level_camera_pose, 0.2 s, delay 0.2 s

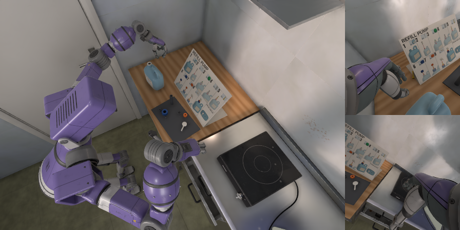R 28 713 202, 0 100 0, 92 0 40, 96, tips 15 -12 123, 21 106 124, 4 106 125, -13 107 122. L -117 853 886, 2 96 -28, -95 -7 -31, 22, tips 15 -29 125, 24 -65 125, 6 -65 126, -10 -40 66. Base. Camera 1870, -4 88 46, 100 5 0
R507678301500600500592500540096t500500500i500500500m500500500r500500500 L471713472502596472405493469022t500500500i500500500m500500500r500500500 B500500500

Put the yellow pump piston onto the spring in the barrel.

L472714472501596470403494476022r500501499
